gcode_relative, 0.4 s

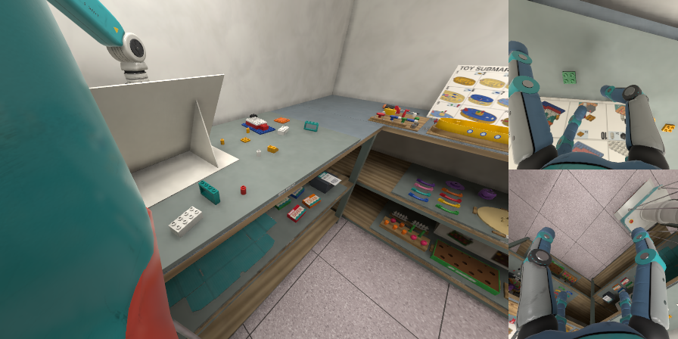R 459 -360 349, -1 0 -100, 1 100 0, 126, tips 0 -73 123, 72 0 123, 0 72 123, -72 0 123. L 217 743 124, 1 1 -100, 51 86 2, 32, tips 0 23 123, 96 0 108, 0 -23 123, -96 0 108. Base. Head 52 34. Camera 134 69 327, 51 65 -57, 78 -62 0

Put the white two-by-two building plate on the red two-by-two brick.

T1 G91 G1 X-1.5 Y0.1 Z0.6 A0.0 B-0.1 C0.0 S126.1
T2 G91 G1 X-1.2 Y0.0 Z0.2 A0.0 B0.0 C0.0 S32.3
M100 (base) -96.9 -1.2 0.8
